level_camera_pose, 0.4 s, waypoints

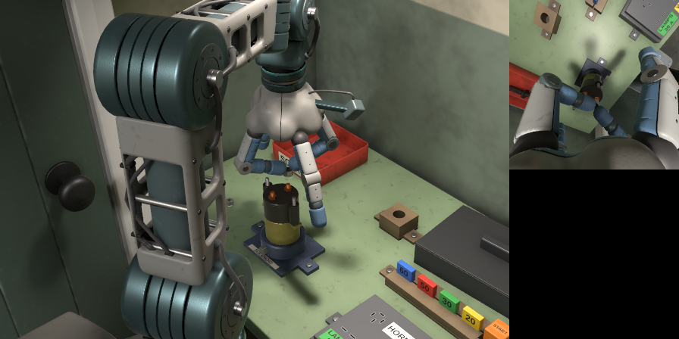R 6 616 823, -1 100 0, -93 0 -36, 4, tips 0 -11 128, 102 0 153, 0 12 128, -103 0 154. Camera 767, -4 59 81, 100 7 0
R502654456499600500407500464004t500500500i500500500m500500500r500500500

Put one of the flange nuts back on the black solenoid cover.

R503661453500600500415500447000t500502498m500496497
